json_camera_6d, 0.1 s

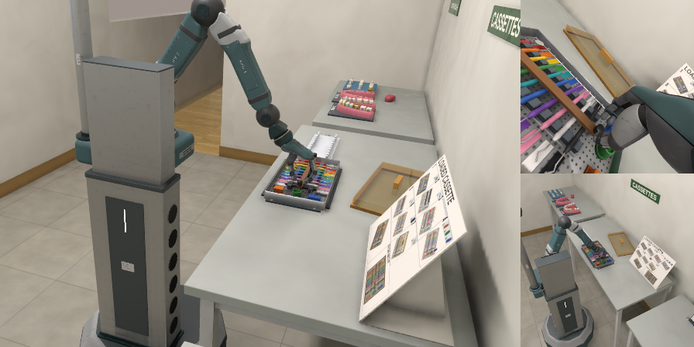R 134 13 1446, -2 92 40, 98 10 -17, 26, tips 14 27 125, 21 67 125, 4 67 125. Base. Camera 656, 7 -91 -41
{"arm": {"position": [0.134, 0.013, 1.446], "rotation": [0.195, -0.391, 0.900, 0.981, 0.099, -0.170], "gripper": 0.026, "thumb": [0.014, 0.027, 0.125], "index": [0.021, 0.067, 0.125], "middle": [0.004, 0.067, 0.125]}, "base": [0.000, 0.000, 0.000]}

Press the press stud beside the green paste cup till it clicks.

{"arm": {"position": [0.135, 0.009, 1.443], "rotation": [0.194, -0.392, 0.899, 0.981, 0.099, -0.168], "gripper": 0.025, "thumb": [0.015, 0.027, 0.125], "index": [0.021, 0.067, 0.125], "middle": [0.004, 0.068, 0.125]}, "base": [0.000, 0.000, 0.000]}
